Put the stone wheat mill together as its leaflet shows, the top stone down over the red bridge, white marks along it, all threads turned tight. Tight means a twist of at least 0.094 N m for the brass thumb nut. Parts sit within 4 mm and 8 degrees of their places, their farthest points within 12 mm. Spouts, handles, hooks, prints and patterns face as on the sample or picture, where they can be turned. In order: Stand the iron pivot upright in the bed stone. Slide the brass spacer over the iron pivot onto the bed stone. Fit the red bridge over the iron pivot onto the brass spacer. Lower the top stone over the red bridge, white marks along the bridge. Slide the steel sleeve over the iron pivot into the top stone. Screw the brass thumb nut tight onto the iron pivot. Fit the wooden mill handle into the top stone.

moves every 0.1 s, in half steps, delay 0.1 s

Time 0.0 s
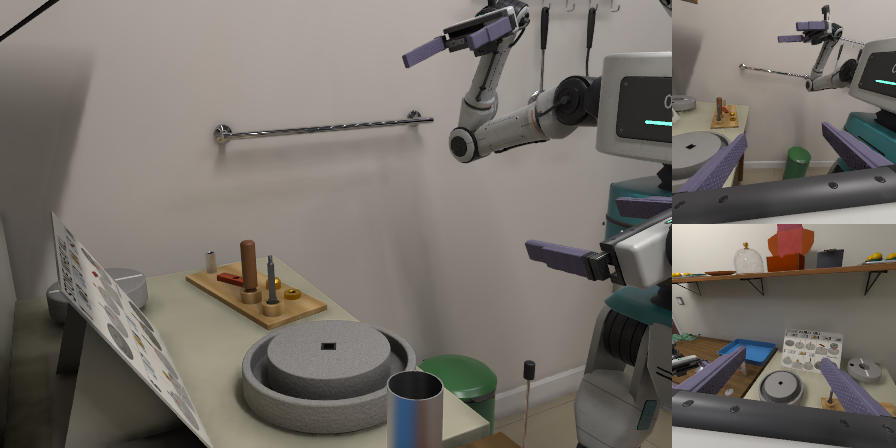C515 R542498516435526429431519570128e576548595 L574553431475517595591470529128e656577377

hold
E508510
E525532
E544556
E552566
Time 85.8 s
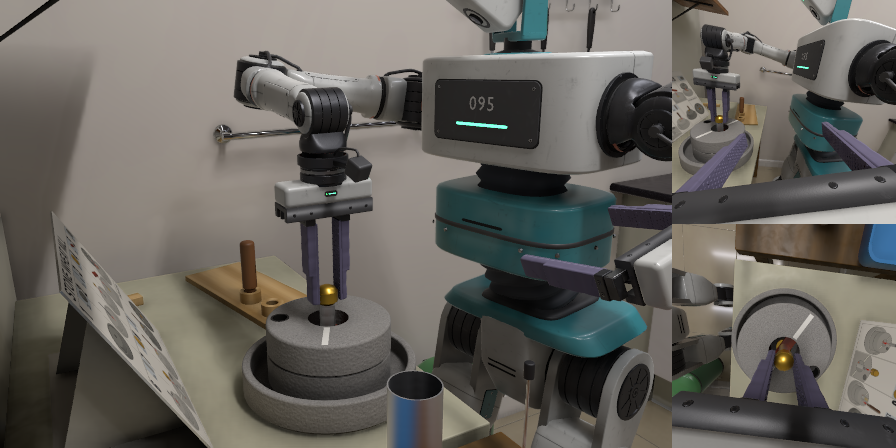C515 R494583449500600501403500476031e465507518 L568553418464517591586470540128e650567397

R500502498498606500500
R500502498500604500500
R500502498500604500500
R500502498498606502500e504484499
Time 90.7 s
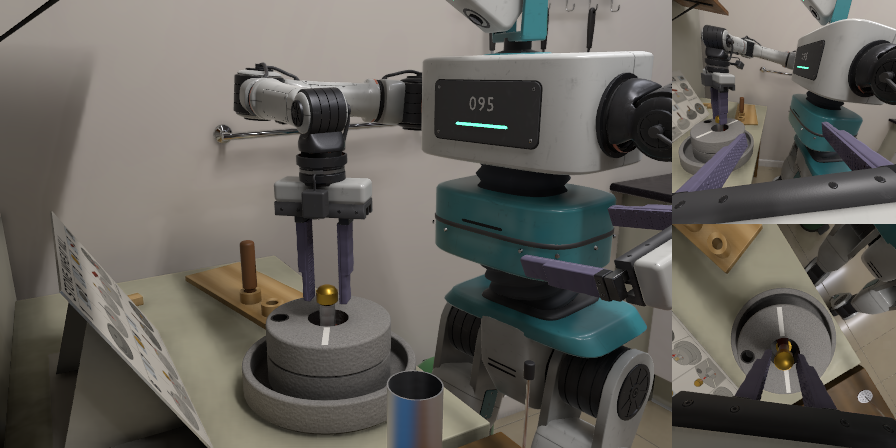C515 R494583449500600500598500481043e464513518 L568553418464517591586470540128e650567397

R500500500500438500500
hold
hold
R500500500500500500460
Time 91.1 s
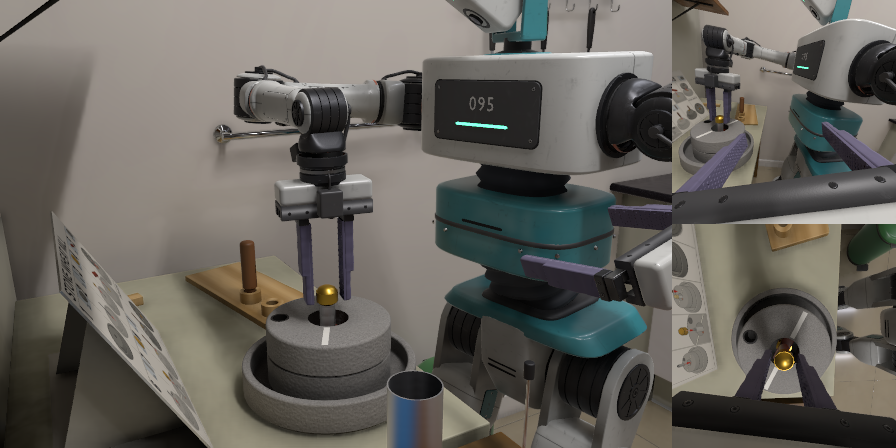C515 R494583449500600500596500528043e464514518 L568553418464517591586470540128e650567397

R500500500500500500460
R500500500500500500460
hold
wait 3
R500500500500500500468
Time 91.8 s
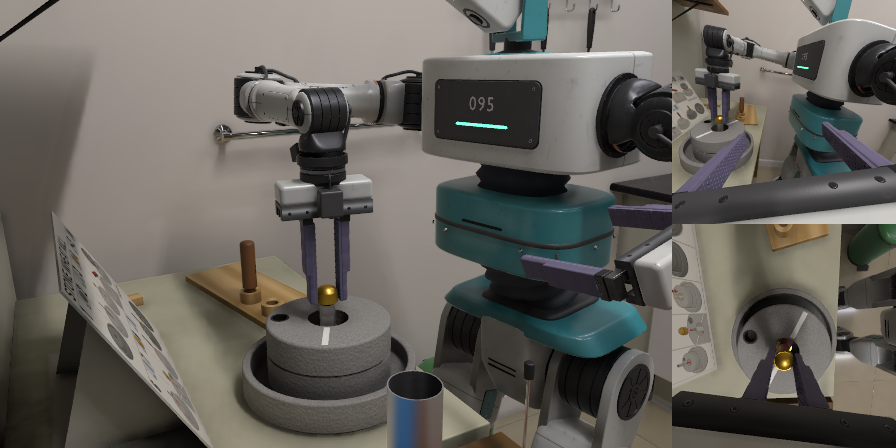C515 R494583449500600500596500528032e464514518 L568553418464517591586470540128e650567397

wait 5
R500500500500544500500
R500500500500588500500e503488496
R500500500500604500500
R500500500500606500500
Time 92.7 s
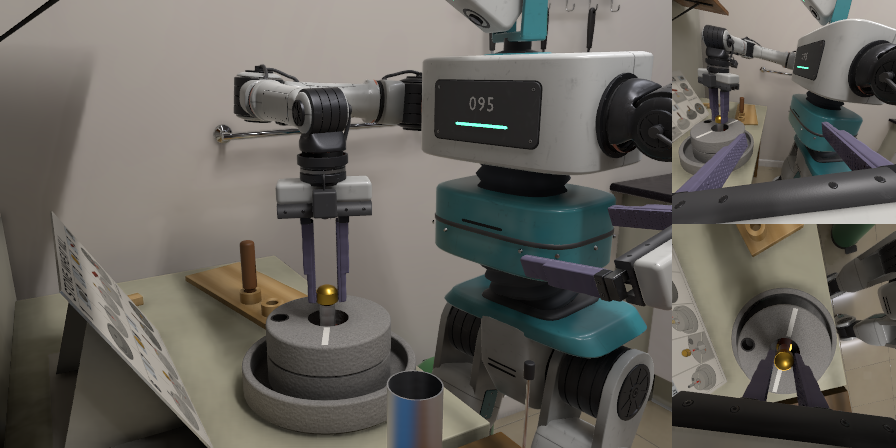C515 R494583449500600500600500496032e464513518 L568553418464517591586470540128e650567397

R500500500500606498500
R500500498500604498500
R502500498500604498500
R502500498500606500500e502488498
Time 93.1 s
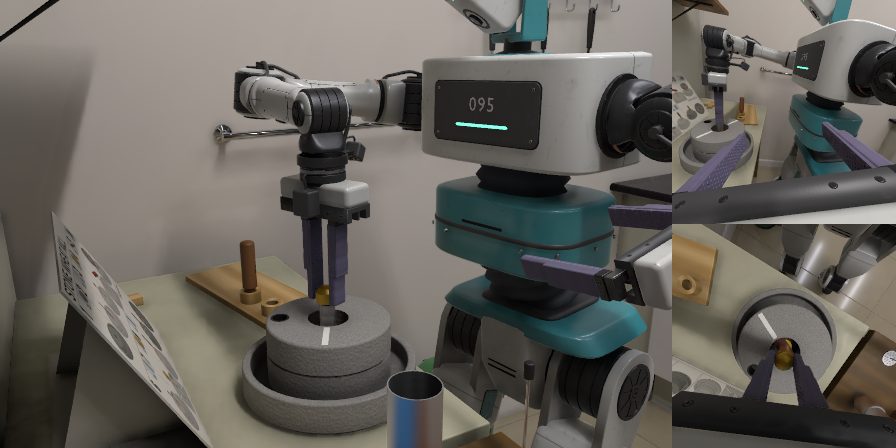C515 R493583449500600500567500426032e464512518 L568553418464517591586470540128e650568397

R502500498498606500500
R502500498498604498500
R502500498498604498500
R502500498496606499500
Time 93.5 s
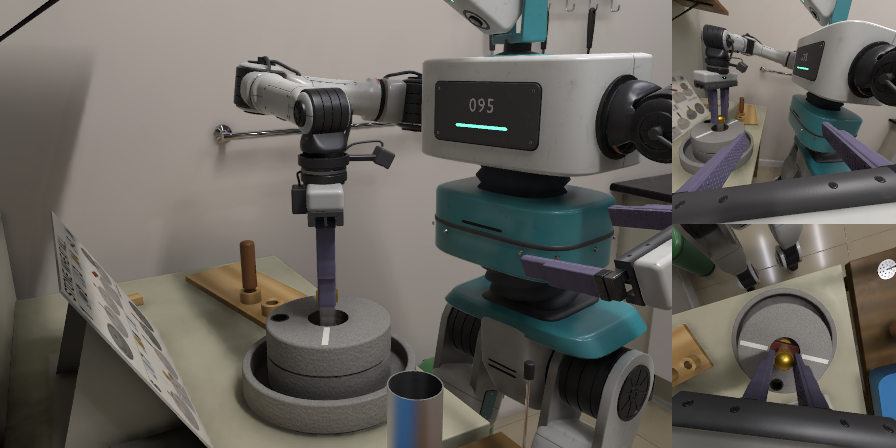C515 R493583449499600501485501401032e465510517 L568553418464517591586470540128e650568396

R502500498496606499500
R501500496496606497500e499492506
R501500496496606497500
R501500496498604500500
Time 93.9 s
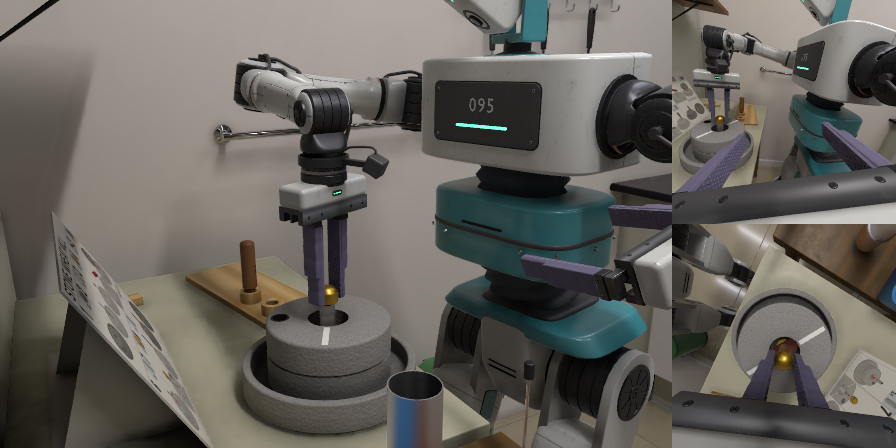C515 R493583449500600501419500441032e465508518 L568553418464517591587470540128e650567397

R501500496498604500500
R501500496498606500500e501486504
R501500496496606501500
R501500496498604502500
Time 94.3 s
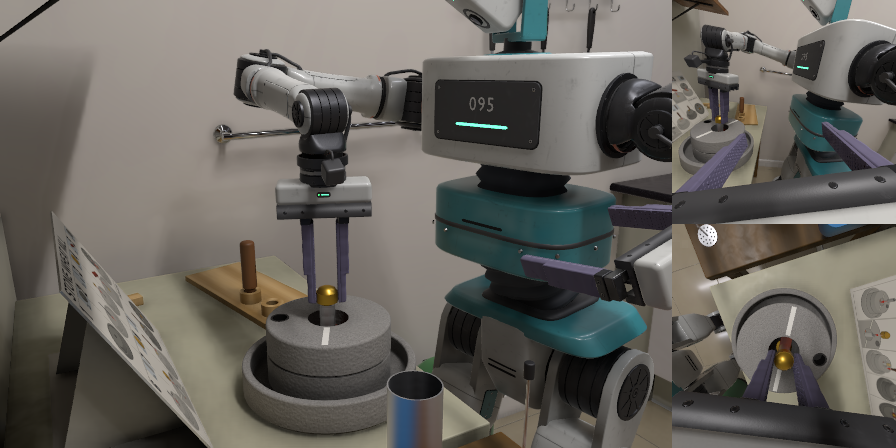C515 R494583449500600501401500516032e465506517 L568553418464517591586470540128e650568397

R499500496498604500500
R498498498498606500500
R498498498498606502500
R498498498498606502500e504482503
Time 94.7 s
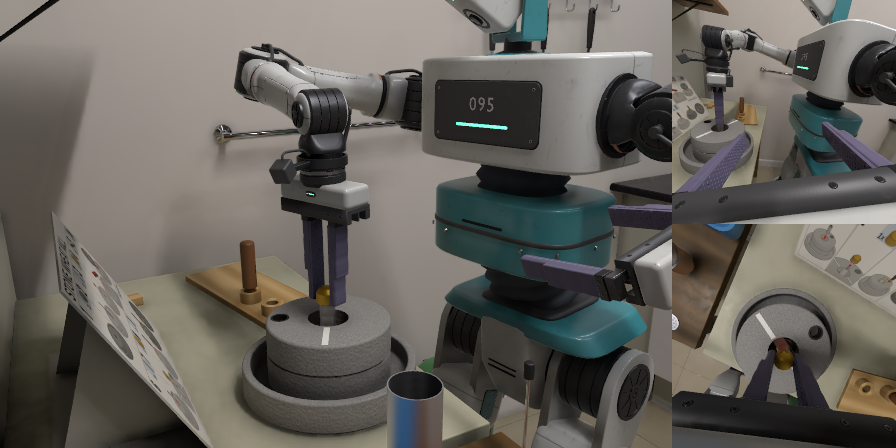C515 R494583449500600501442499582032e466504517 L568553418464517591586470540128e650568397

R498498498498604502500
R498498498498604502500
R498498498500606502500
R498498498500606502500
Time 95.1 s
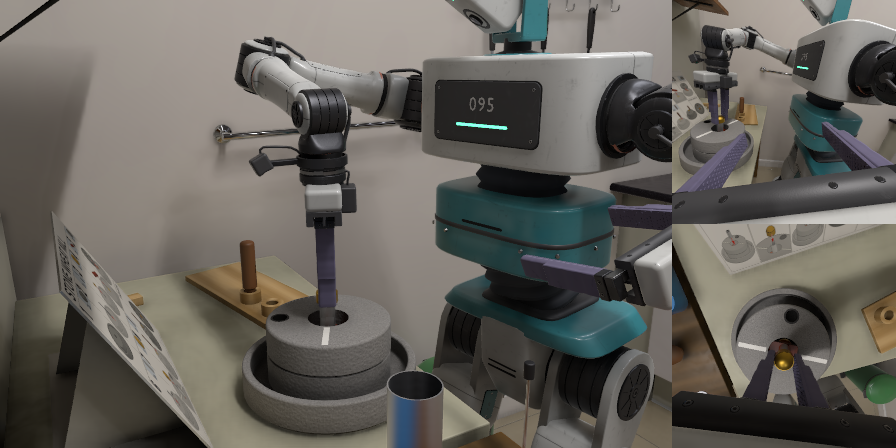C515 R494583449501600501507499600032e466501517 L568553418464517591586470540128e650568397

R500498498500606502500
R500498500498598502512e506480501
R500498500498560500500
R500498500500522500500
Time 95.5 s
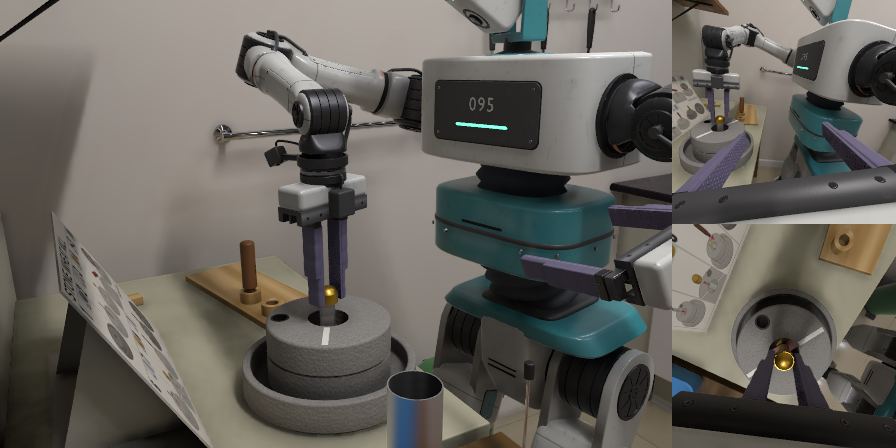C515 R494584449500600500575500566032e467498517 L568553418464517591586470540128e650567397

hold
hold
R500500500
hold
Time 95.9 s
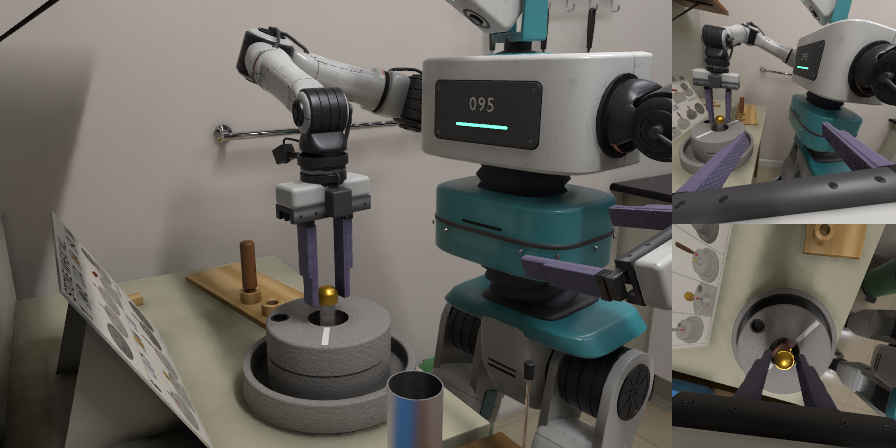C515 R494583449500600500581500559044e468497517 L568553418464517591586470540128e650567397

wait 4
R500502502
hold
hold
hold
R500500500500456500500
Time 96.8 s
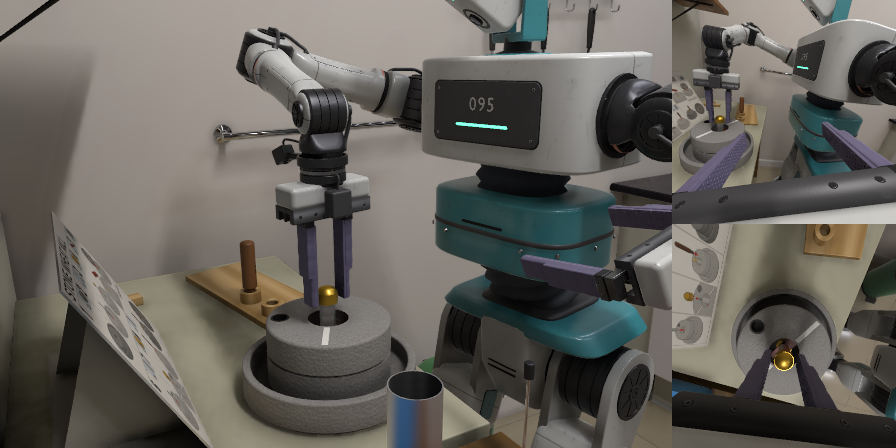C515 R494583449500600500581500559044e467498517 L568553418464517591586470540128e650567397

R500500500500412500500
R500500500500396500500
R500500500498396500500
R500500500500396500500
